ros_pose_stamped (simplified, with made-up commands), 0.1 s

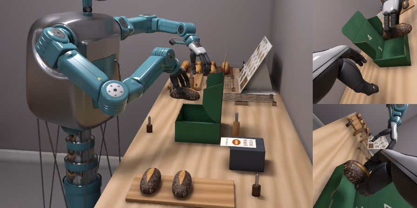R 433 111 155, 27 21 -94, -4 98 21, 36, tips 15 20 124, 21 71 125, 4 72 125. L 439 321 197, 15 -11 -98, -77 61 -18, 70, tips 15 -4 124, 21 -89 125, 4 -89 125. Base. Camera 958 -1477 593, -36 89 -28, 93 38 0
right_pose: {position: {x: 0.4330, y: 0.1113, z: 0.1551}, orientation: {x: -0.004, y: 0.985, z: 0.105, w: 0.139}}
right_gripper: {position: 0.0365}
right_thumb: {thumb_x: 0.0153, thumb_y: 0.0202, thumb_z: 0.1240}
right_index: {index_x: 0.0208, index_y: 0.0715, index_z: 0.1254}
right_middle: {middle_x: 0.0045, middle_y: 0.0720, middle_z: 0.1250}
left_pose: {position: {x: 0.4386, y: 0.3214, z: 0.1974}, orientation: {x: -0.435, y: 0.896, z: -0.081, w: 0.042}}
left_gripper: {position: 0.0701}
left_thumb: {thumb_x: 0.0154, thumb_y: -0.0041, thumb_z: 0.1242}
left_index: {index_x: 0.0207, index_y: -0.0894, index_z: 0.1254}
left_middle: {middle_x: 0.0044, middle_y: -0.0891, middle_z: 0.1253}
base: {forward: 0.0000, left: 0.0000, turn_left: 0.000}

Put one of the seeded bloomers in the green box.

right_pose: {position: {x: 0.4432, y: 0.1210, z: 0.1472}, orientation: {x: -0.034, y: 0.984, z: 0.109, w: 0.135}}
right_gripper: {position: 0.0330}
right_thumb: {thumb_x: 0.0151, thumb_y: 0.0219, thumb_z: 0.1238}
right_index: {index_x: 0.0208, index_y: 0.0703, index_z: 0.1248}
right_middle: {middle_x: 0.0044, middle_y: 0.0708, middle_z: 0.1246}
left_gripper: {position: 0.0703}
left_thumb: {thumb_x: 0.0156, thumb_y: -0.0042, thumb_z: 0.1240}
left_index: {index_x: 0.0207, index_y: -0.0892, index_z: 0.1254}
left_middle: {middle_x: 0.0044, middle_y: -0.0886, middle_z: 0.1253}
